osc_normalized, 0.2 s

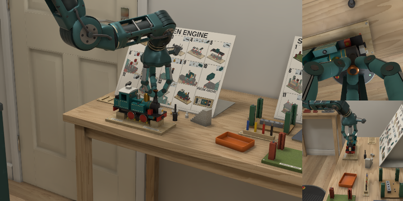R 524 -26 923, 0 -1 -100, -56 -83 1, 8, tips 0 -12 152, 11 7 153, -10 6 152. Base. Camera -600 -1058 1433, 69 64 -33, 69 -73 2

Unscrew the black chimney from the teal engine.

[-0.002, 0.000, -0.002, 0.004, 0.009, 0.569, 1.00, 0.000, 0.007, -0.007, -0.006, -0.006, -0.006, 0.000, 0.000, -0.006, 0.000, 0.000, 0.000]
